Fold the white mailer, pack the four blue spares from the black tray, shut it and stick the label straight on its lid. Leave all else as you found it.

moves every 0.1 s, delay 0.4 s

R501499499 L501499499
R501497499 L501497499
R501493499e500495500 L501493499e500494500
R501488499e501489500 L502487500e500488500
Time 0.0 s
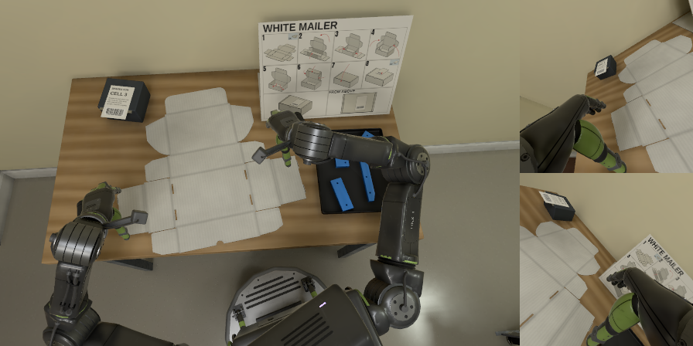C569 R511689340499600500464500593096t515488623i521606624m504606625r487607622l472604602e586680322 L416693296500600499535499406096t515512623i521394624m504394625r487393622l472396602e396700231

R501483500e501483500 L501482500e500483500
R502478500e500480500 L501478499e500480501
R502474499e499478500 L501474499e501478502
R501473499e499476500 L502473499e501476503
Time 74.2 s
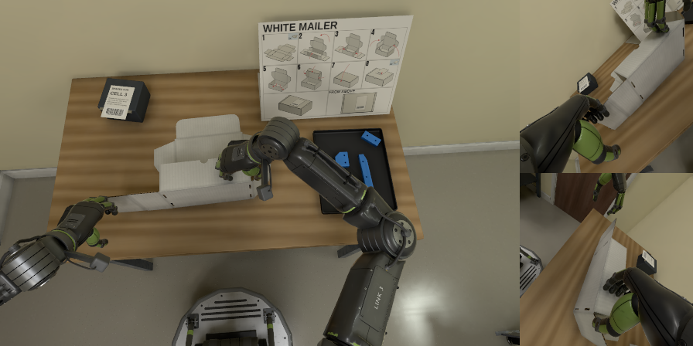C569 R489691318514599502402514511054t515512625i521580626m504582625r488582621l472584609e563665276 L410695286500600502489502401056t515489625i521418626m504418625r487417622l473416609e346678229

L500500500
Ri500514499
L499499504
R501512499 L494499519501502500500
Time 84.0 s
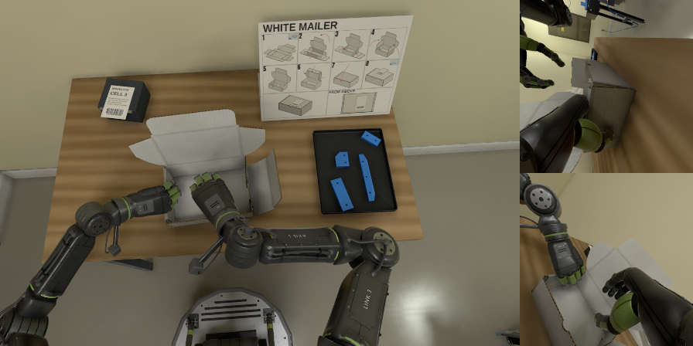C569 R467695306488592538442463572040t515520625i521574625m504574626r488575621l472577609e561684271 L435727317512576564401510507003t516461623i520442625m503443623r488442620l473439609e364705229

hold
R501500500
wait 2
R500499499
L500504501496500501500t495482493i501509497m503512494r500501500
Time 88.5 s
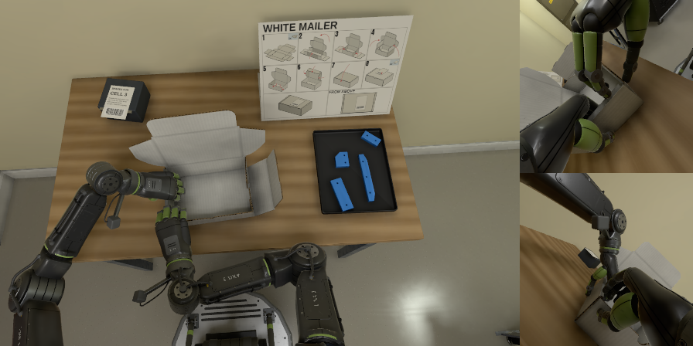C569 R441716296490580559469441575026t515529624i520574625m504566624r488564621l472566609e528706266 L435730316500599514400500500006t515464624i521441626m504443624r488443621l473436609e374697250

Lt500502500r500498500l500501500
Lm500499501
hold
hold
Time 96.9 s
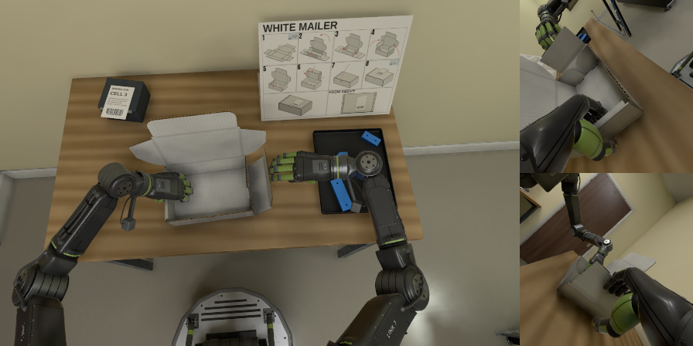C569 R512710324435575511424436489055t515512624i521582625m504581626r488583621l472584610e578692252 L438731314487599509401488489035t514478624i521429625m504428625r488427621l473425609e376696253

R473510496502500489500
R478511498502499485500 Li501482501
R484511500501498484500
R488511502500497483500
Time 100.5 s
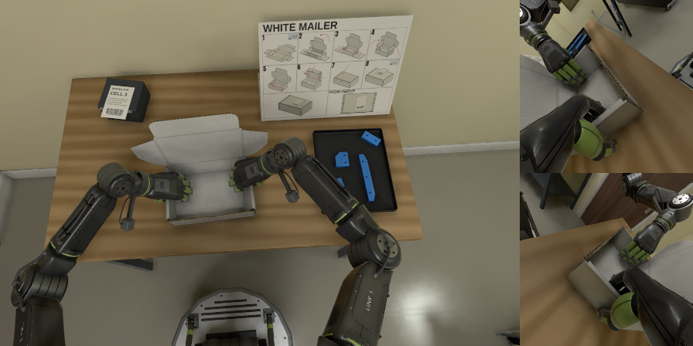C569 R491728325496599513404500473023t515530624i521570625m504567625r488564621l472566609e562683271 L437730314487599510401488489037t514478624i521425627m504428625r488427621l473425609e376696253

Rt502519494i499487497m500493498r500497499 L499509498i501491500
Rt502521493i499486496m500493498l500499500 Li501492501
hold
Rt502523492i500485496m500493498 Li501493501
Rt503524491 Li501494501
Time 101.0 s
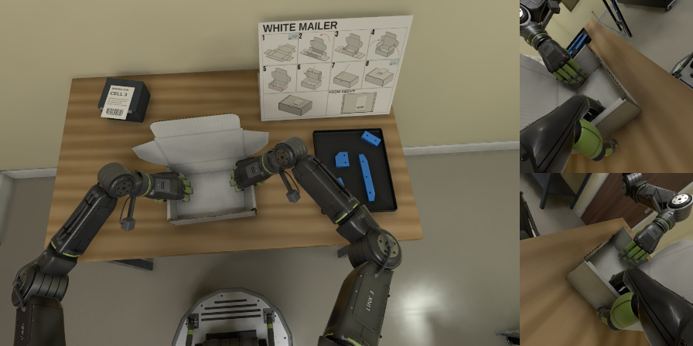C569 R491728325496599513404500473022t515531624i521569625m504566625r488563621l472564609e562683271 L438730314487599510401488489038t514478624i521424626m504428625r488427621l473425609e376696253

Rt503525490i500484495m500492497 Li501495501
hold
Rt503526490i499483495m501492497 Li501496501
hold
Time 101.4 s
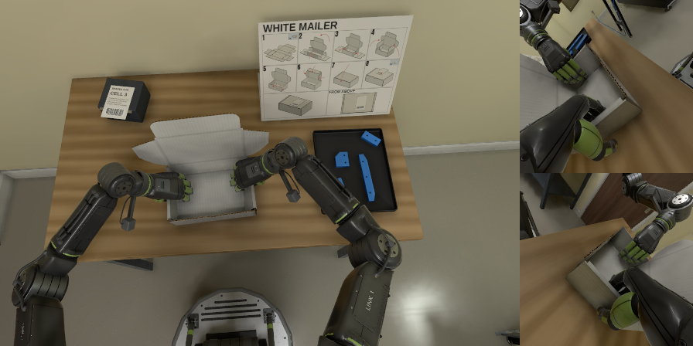C569 R491728325496599513404500473021t515531624i521568625m504566625r487562621l472563609e562683271 L438730314487599509401488489037t514478624i521424626m504428625r488427621l473425609e376696253

Rt503527489i499484495m501492497r500498500l500499500 Li501496500
Rt504528488i499484495m500492497 Li501497500
hold
Ri499486495r500498499l500498500
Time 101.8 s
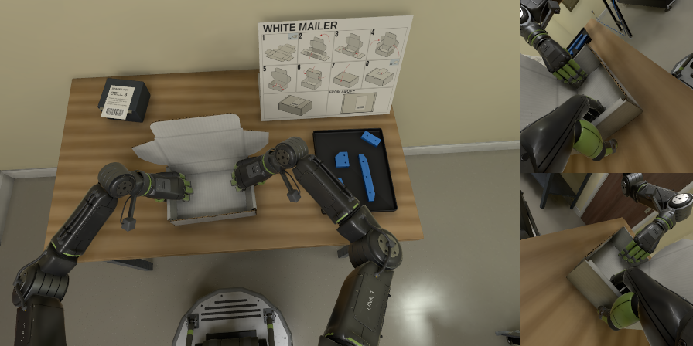C569 R492728325496599513404500473017t515533623i521566625m504563624r488561621l472563609e562683271 L438730314487599509401488489037t514478624i521425626m504428625r488427621l473425609e376696253

Rt503522491i499487496m500495499r500498499l500497500 Li501495502
Rt503522490
R496498498t503523490m500494499
Rt504524489i500486495m500493498l500498500 Li501494501
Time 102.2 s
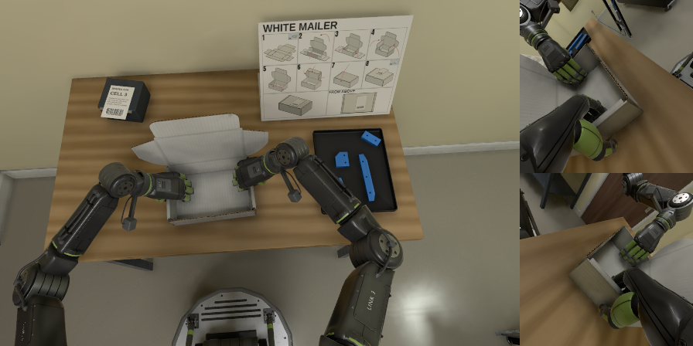C569 R492728325496599513404500473004t515540621i521560624m504558623r488559621l472562609e562683270 L438731314487599509401488489035t514478624i521428625m504428625r488427621l473425609e376696253

R496498499i500485494
R496497499t504525489m501493497
Rm501493497
Li501494501
R496500498
Li501493501
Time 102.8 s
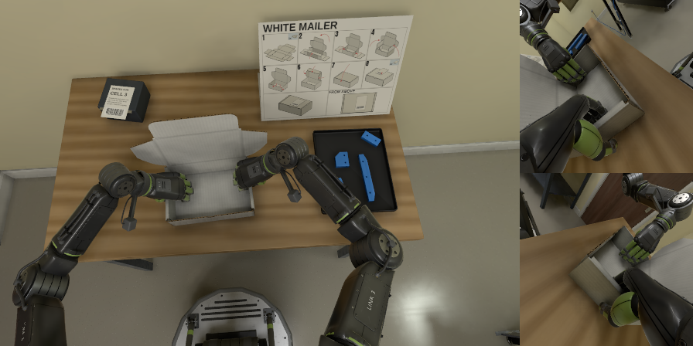C569 R492728325496599513404500473004t515539622i521559624m504557624r488557620l472558609e562683270 L438731314487599509401488489035t514478624i521428625m504428625r488427621l473425609e376696253

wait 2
R496501499t503522490i500488495 Li500493502
Rt502515494i500491497m500494497r500501501
Rt501511496i500493498m500496498
R497502499t501508498i500495499r500501501
Rt500506498i500497499m500497499
R497503499t500505499i500498499m500498499 Li501493501
Rt500504499i500499500
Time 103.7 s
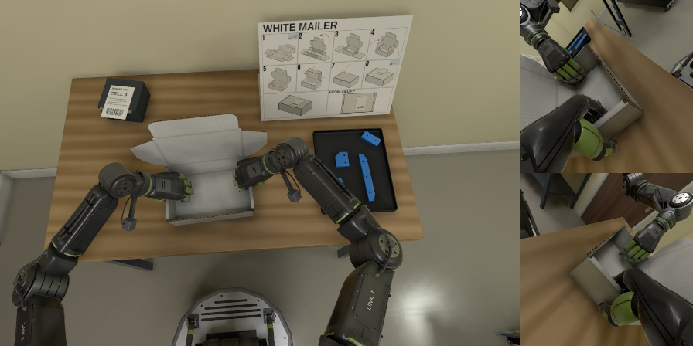C569 R492728325496599514404500473004t515539623i521559624m504557624r488557620l472558609e562683270 L438731314487599509401488489035t514478624i521428626m504428625r488427621l473425609e376696253

hold
Rt500504499m500499500
Rm500500501
Ri499500500
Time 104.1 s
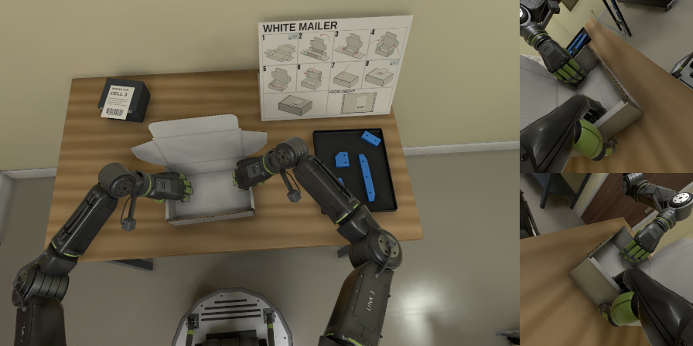C569 R492728325496599513404500473005t515537623i521559624m504557624r488559621l472558609e562683270 L438730314487599509401488489035t514478624i521428626m504428625r488427621l473425609e376696253

Rt500506499i500499500m500499500l500498500
R498500499t500503500l500499500 L498508498t501510500i501482499m500491500r500490500l500491500
R498498499t500499500i501500500m500500499l500501500 L498506498i501480499
R498497499t500497500i500502500m500502500r500502500l500504500 L498505498i501479499
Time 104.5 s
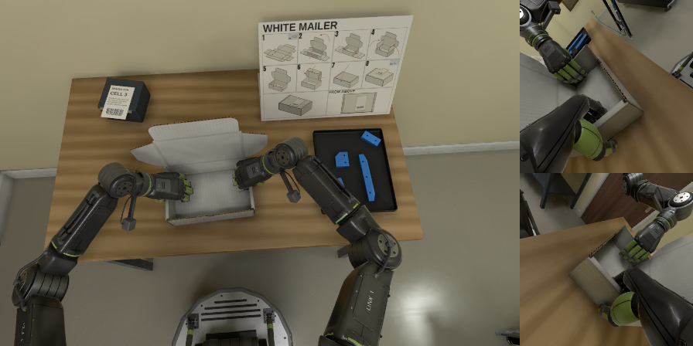C569 R492729325496599513404500473006t515536624i521559625m504557624r488559621l472558609e562683270 L438730314487599509401488489035t514478624i521428626m504428625r488427621l473425609e376696253

R498496499t500496499i500505500m500505500r500505500l500506500 L500503498t500503500i501479500l500497500
R499495499t500490500i500511500m500511501r500509500l500510500 L501502498i501481500
R500495499t500476499i500520500m500522501r500521500l499519501 L501501498i501484499
R501495499500500499500t500479500l499517501 L501499497
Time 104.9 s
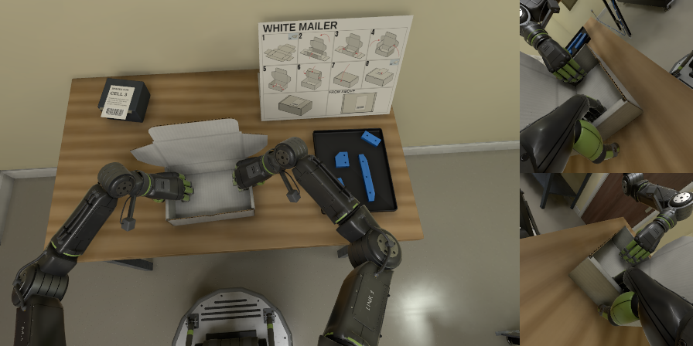C569 R491729325496599513404500473008t515535624i522559625m504557624r488559621l472558609e562683270 L437731314486599509401487489050t515486624i521424624m504420625r488419621l473417609e376696253

R501493498500501499500t500487500m500513500r500512500l500514500 L501496497500500500500i501494500
R501486494498504497500t500497500i500504500r500505500l501508499 L499484495500497497500i500501501
R502475490496508494500 L497468491501493492500i499511501
R501468487496510492500t500501500l501502500 L495460489500490488500i499513501
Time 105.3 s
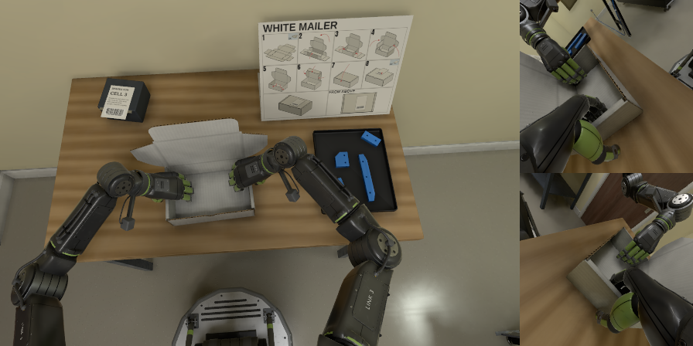C569 R491727325496599513404500473041t515518624i522575625m504574625r487574621l471574610e562683271 L437730314486599509401487489060t515488624i522408625m504419625r488418621l473415609e376696253

R499466486495511491500e503478507 L494461490498489487500i499510500
R494469487495511491500 L491469493495489488500
R487476488496510493500 L488479496492489490500i500502500
R477485490497508496500 L486487498490489491500
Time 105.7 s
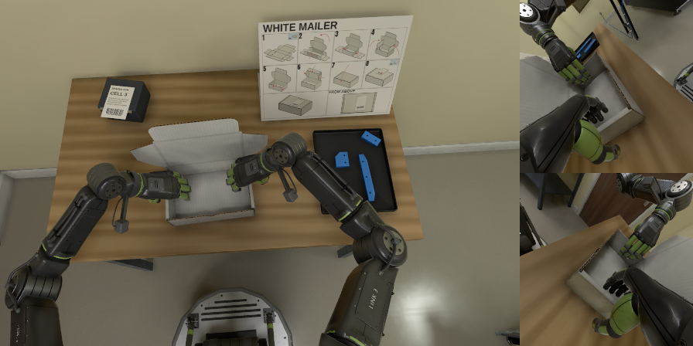C569 R492719323504599509402505481056t515511624i521582625m504582625r487582621l472584609e564680271 L437721312494599509402495482058t515488624i522411625m504419625r488418621l473415609e373695251

R468492491498506498500 L484492500489488491500
R464498492499505499500 L483494500488488492500
R463503492500504500500 L483495500488489493500
R466510493500503500500 L483495500488489492500
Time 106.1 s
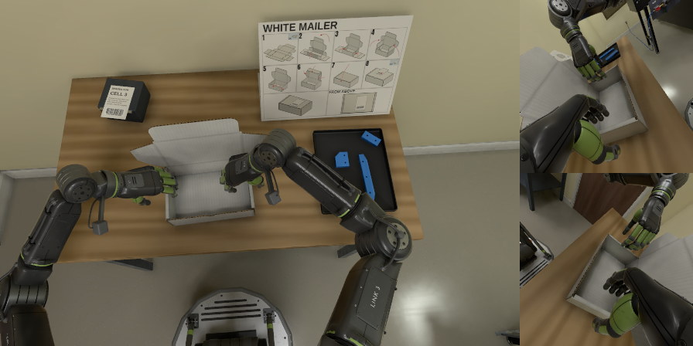C569 R489708317516599502401516495055t515512624i521582625m504582625r487583621l472585609e563672275 L433709309510600500407509465055t515488624i521418625m504419625r488418621l473415609e368694247

R474518495500502500500 L483495500488489492500
R483526497 L484494500488489492500
R491533499501501501500 L485495500488489492500
R496534500 L485496501488489492500
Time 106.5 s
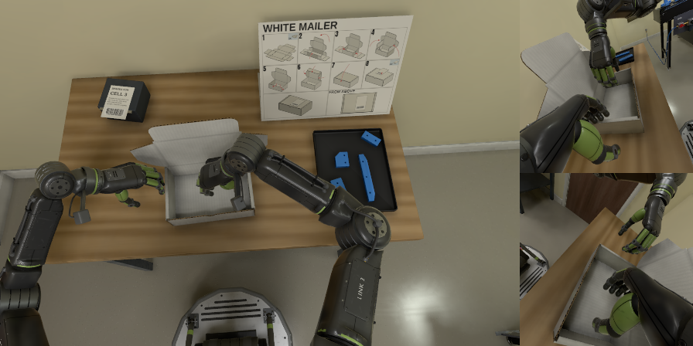C569 R473708314518598499402518502055t515512624i521582625m504582625r487583621l472585609e553672279 L426707309523596485416512447055t515488624i521418625m504419625r488418621l473415609e364694244

R498530499 L486496503489488492500
R500523499 L487497505490488491500
R501518499e499505498 L488498507491488490500
R501511499 L491499509492488489500
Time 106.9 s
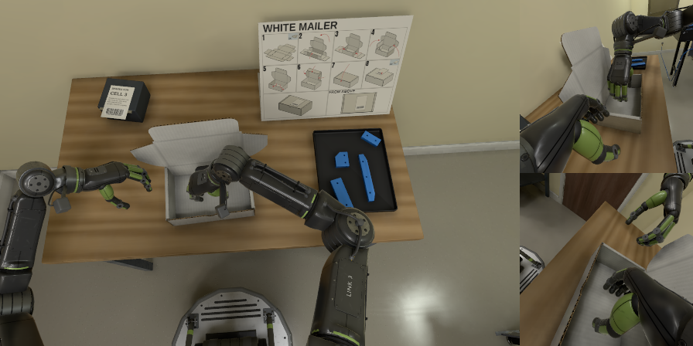C569 R466721313518598499402518504055t515512624i521582625m504582625r487583621l472585609e547677280 L419705309538588473428510432055t515488624i521418625m504419625r488418621l473415609e362693241

R503509499 L493499511493488488500
Ri499504501m500501501 L493500513493488488500
L493500513493488489500
Ri499505501m500502501 L493500513494488489500
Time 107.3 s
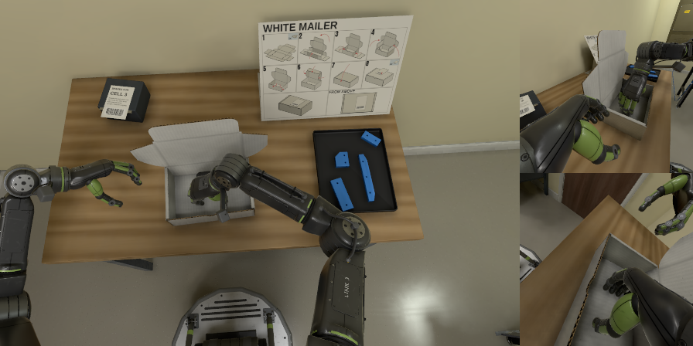C569 R465729313516599499401516504053t515512624i522579625m504581625r487583621l472585609e546682278 L414703312556577469443509418055t515488624i521418625m504419625r488418621l473415609e360694239

Ri499506501 L493500512494487488500
Ri499507501m500503501 L494500512493487488500
Ri499508501 L494501513493488488500
Rm500503501 L495501516494487488500
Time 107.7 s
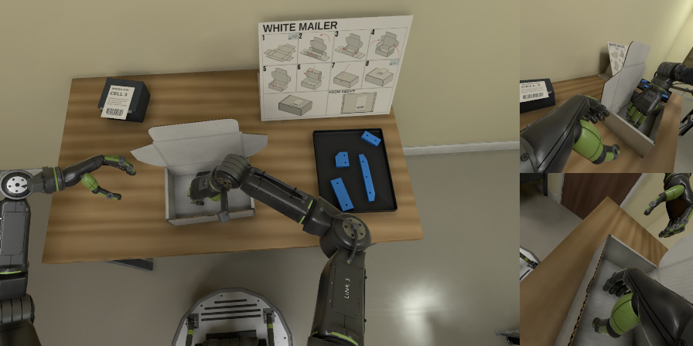C569 R464729313515599499401515504053t515512624i521578625m504580625r487583621l472585609e546682278 L411703318574562474461508408055t515488624i521418625m504419625r488418621l473415609e361697237

Ri499509501m500503501 L496501519495487488500
Rm500504501 L498500523497487488500
Ri499510500 L501501528498487488500
L504501531499487489500
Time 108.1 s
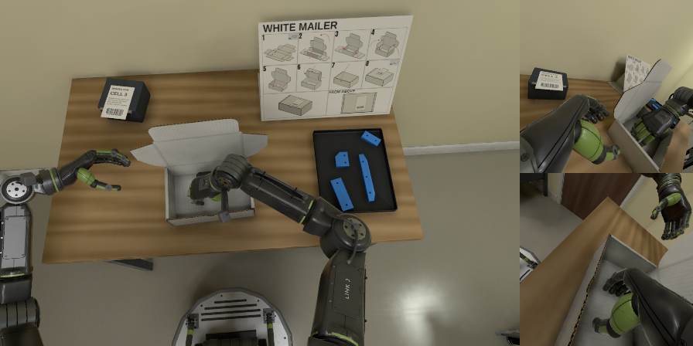C569 R465729313515599499401515504053t515512624i521579625m504581625r487583621l472585609e547682278 L408703324588545484480503402055t515488624i521418625m504419625r488418621l473415609e363700235

Ri499511500 L507501532500487489500
L514501525500490492500
Ri498511500 L524500514500494496500
Ri498512500 L527499502500497498500
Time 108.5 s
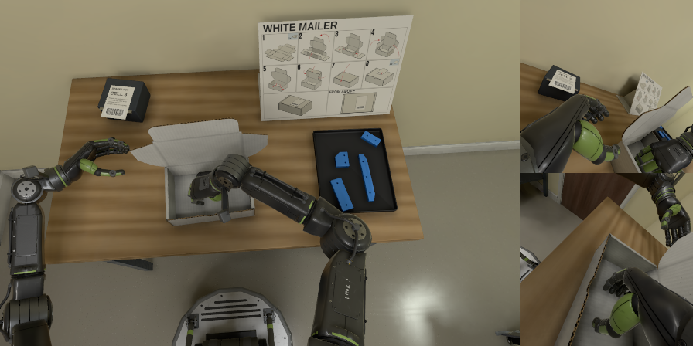C569 R465729313515599499401515504054t515512624i521579625m504581625r487583621l472585609e547682278 L408703336596528500500501400055t515488624i521418625m504419625r488418621l473415609e368704237

L523500490
Ri499512500 L516500483
L512500479e491506480
Ri499512501m500503502 L513499478t500501500
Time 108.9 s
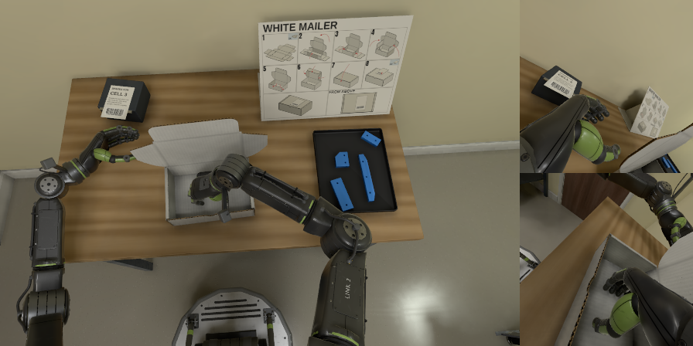C569 R465729313515599499401515504054t515512624i521580625m504582625r487583621l472585609e547682278 L416703345598518512512500401055t515488624i521418625m504419625r488418621l473415609e376707241

Ri499513501 L516499479
L520500482t501504500
L523500486t501505500
Ri499514499 L526500492t502506500
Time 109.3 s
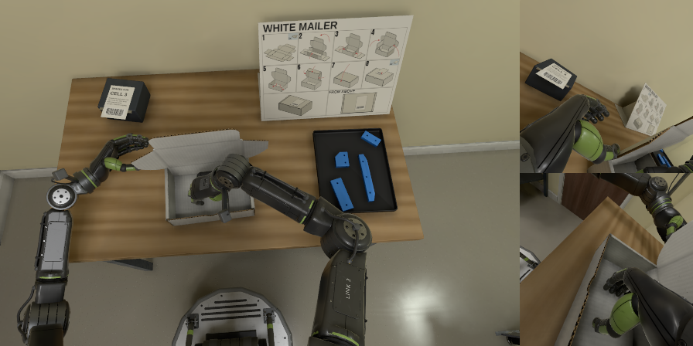C569 R465729313515599499401515504055t515512624i521580625m504582625r487583621l472585609e547682278 L423703338598517513513500401052t515486624i521418625m504419625r488418621l473415609e375710234

L527499497t502507500
Rm500503500 L522500499500500501500t502507500
Ri499514499 L512499501
L503499501t501502501
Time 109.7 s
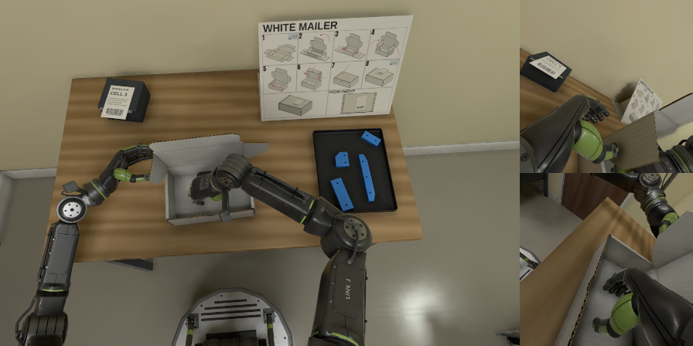C569 R465729313515599499401515504054t515512624i521580626m504582626r487583621l472585609e547682278 L430703331598517513513500401051t514485624i521418625m504419625r488418621l473415609e373713228

hold
Lt501499501
Rm500502500 L500500500t500498500
L501500500t500497500i500505500m500505500r500505500l500506500
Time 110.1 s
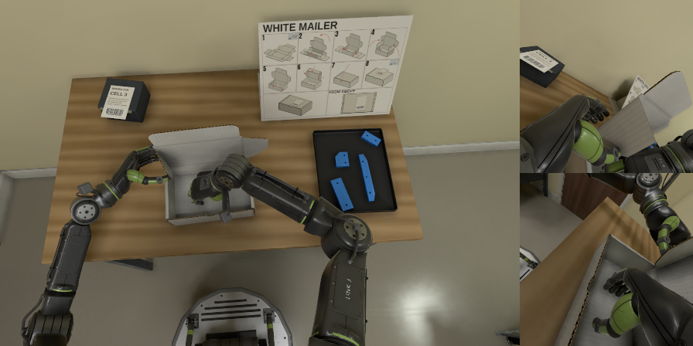C569 R465729313515599500401515504056t515512624i521582626m504583626r487583621l472585609e547682278 L438703330598518513513500401058t515492624i521418625m504419625r488418621l473415609e375714229

Rm500501500 L504500501t499497500
Ri500512499 L508500502t499496500i500505500m500505500r500505500l500505500
L510499503t499496500i500505500m500505500r500505500l499505500
L510499503t499496500i500505500m500505500r500505500l499505500
Rm500500501 L509500502t500501500i500505500m500505500r500505500l500505500
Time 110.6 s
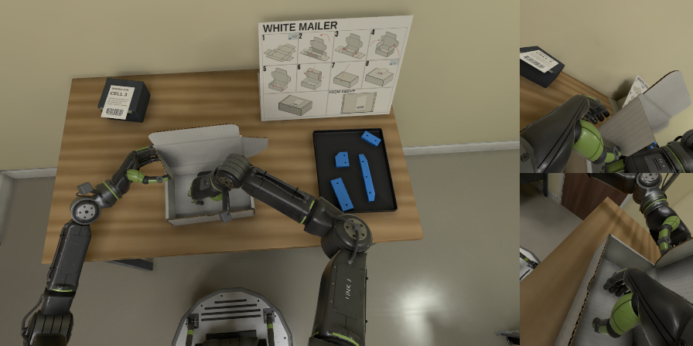C569 R465729313515599499401515504056t515512624i521582626m504583625r487583621l472585609e547682278 L438703330598518513513500401055t516491625i521421625m504421625r488420621l473419609e375714229

L507500502i500505500m500505500r500505500l500506500
Rm499500501 L506500503i500505500m500505500r500505500l500506500
L506500503i500505500m500505500r500505500l500505500
Rm499500501 L506500503i500505500m500505500r500505500l500505500
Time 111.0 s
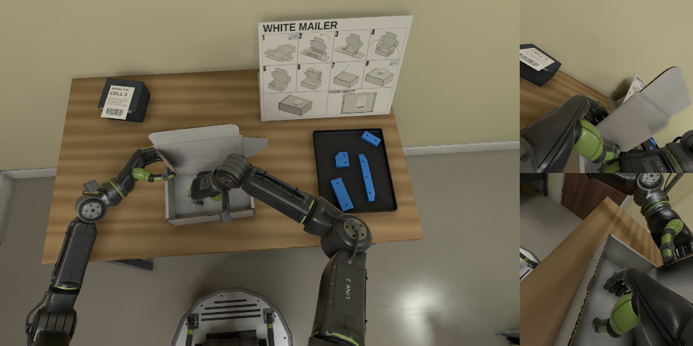C569 R465729314515599499401515504056t515512624i521582625m504583625r487583621l472585609e547682278 L441703331598518513513500401045t515487625i521427625m504427625r488426621l472425609e377714230

Rm499500501 L505499503i500505500m500505500r500505500l500505500
L504499503i500505500m500505500r500505500l500505500
L503500503i500505500m500505500r500505500l500505500
Ri501511500m499500501 L503500502i500505500m500505500r500505500l500505500
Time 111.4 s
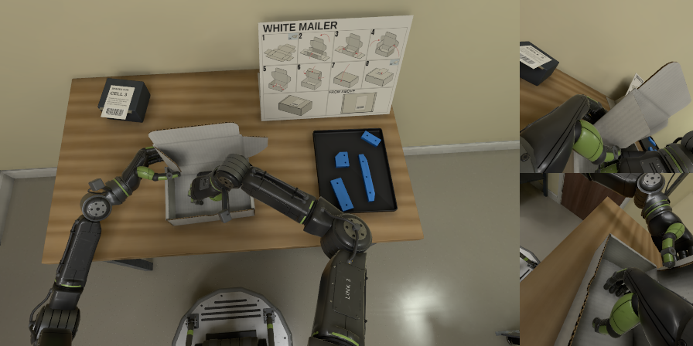C569 R465729314515599500401515504056t515512624i521582625m504582625r487583621l472585609e547682278 L444703333598518513513500401041t515490625i521433625m504434625r488432621l472432609e379714232

Ri501510500 L503499502i500506500m500506500r500505500l500505500
L502499502t500489499i500503499m500502499r500506500l500505500
Ri501510501 L502499502t501475497i499508497m501503498
Ri501509501 L502499502t503464492i499513494m501506496r500504499
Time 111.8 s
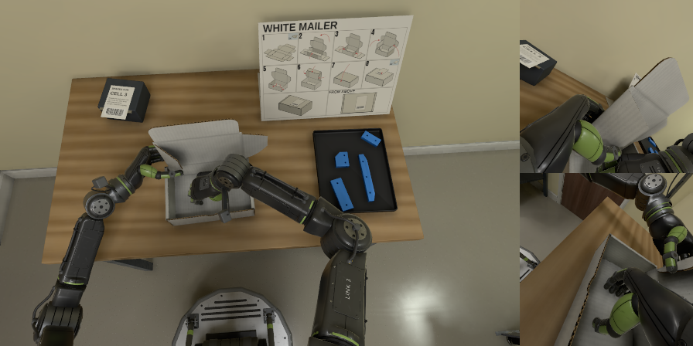C569 R465729314515599500401515504056t515512624i521583625m504582625r487583621l472585609e547682278 L445703334598518513513500401037t515491625i521439626m504439626r488439621l472438609e380714233

L502499502t503468491i499515493m501507496r501506497
Ri500509500 Lt502480494i499516494m500509498r500504499l500502500
Lt500491498i499515495r500501500l500506500
Ri500508500 Lt500490498i500516495m500508499l500507500
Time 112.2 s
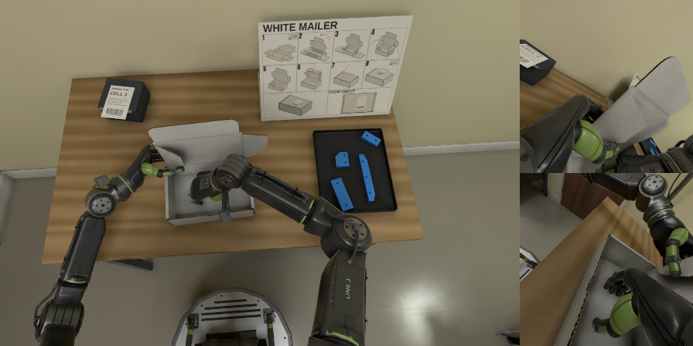C569 R465729314514599500401514504056t515512624i521583625m504582626r487583621l472585609e547682278 L446703335598518513513500401019t515478624i521444624m504443624r488444622l472444609e381714234

Rm501500500 Lt501486496i501518493m500509497r500502499
Lt502480494i501518493m501509497l501502499
Lt503475490i500518491m501509496l501502499
R502509498i499508499m500501499 L501500499t503474490r500501500
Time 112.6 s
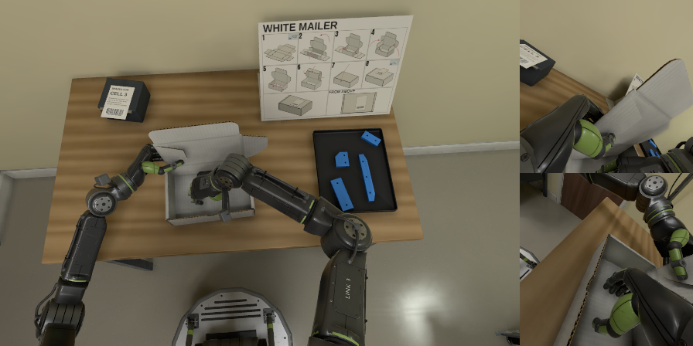C569 R465729314514599500401514504056t515512624i521583626m503582626r487583621l472585609e547682278 L446703335598518513513500401004t515469622i518450624m504449624r488447621l472447609e381714235

R501509498 L500500499t503470489i498521490m500512495l500501500 B500498500
R499509498i499507500 L498500499i498520490 B500496501
R499508498 L498500499 B500494502
R498508498 L497499499 B500493502
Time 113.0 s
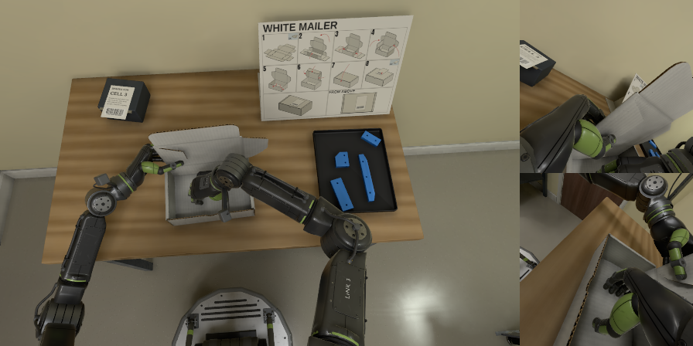C569 R465729314514599499401514504055t515512624i522583626m504581626r487583621l472585609e547682278 L446703335598518513513500401004t515470623i520452624m505451624r488449620l472450609e381714235

R496509498 L496499499500501500500t502469488i497519490m498512493r500502500l500502499 B499491502
R495509499500501497500 L494499500 B499490503
R495509498 L494499499500501500500 B500488503
R494509498 L492500499 B500487503
